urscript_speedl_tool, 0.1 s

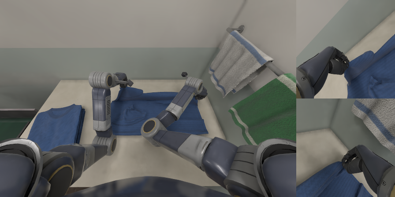R 327 560 426, 1 99 11, 91 -5 40, 0, tips 16 45 122, 22 57 126, 4 55 124, -13 50 122, -27 53 109. L -147 462 421, 2 99 15, -15 15 -98, 0, tips 17 -48 121, 22 -59 126, 4 -53 124, -12 -50 122, -28 -52 109. Base. Head 0 54. Camera 1455, 0 81 58, 100 0 0

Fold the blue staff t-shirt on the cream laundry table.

speedl(in_tool([-0.035, -0.016, 0.016, -0.06, 0.06, 0.05]), a=5) # right
rq_move(255) # right
set_thumb([0.000, 0.000, 0.000]) # right
set_index([0.000, 0.000, 0.000]) # right
set_middle([0.000, 0.000, 0.000]) # right
set_ring([0.000, 0.000, 0.000]) # right
set_little([0.000, 0.000, 0.000]) # right
speedl(in_tool([0.021, 0.107, 0.042, 0.15, 0.01, -0.02]), a=5) # left
rq_move(255) # left
set_thumb([0.000, 0.000, 0.000]) # left
set_index([0.000, 0.000, 0.000]) # left
set_middle([0.000, 0.000, 0.000]) # left
set_ring([0.000, 0.000, 0.000]) # left
set_little([0.000, 0.000, 0.000]) # left
set_base([0.000, 0.000, 0.00])
set_head([0.00, 0.00])
